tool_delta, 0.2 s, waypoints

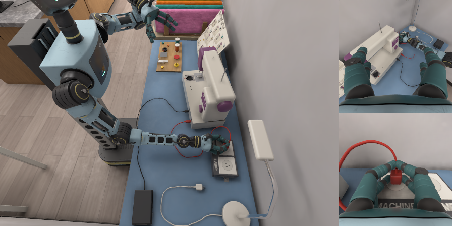R 272 784 306, 99 12 -6, -5 -4 -100, 0, tips 18 -3 130, 19 6 130, -19 18 131, -19 -16 131. L -36 419 709, 59 50 -63, -74 2 -68, 112, tips 19 66 131, 19 -66 131, -19 -66 131, -19 66 131. Base. Camera 867, -2 84 54, 100 2 0

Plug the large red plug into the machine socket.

R489500501500499500500t500534472i500455452m500451458r500549457 L500500501500500500500 B500500500
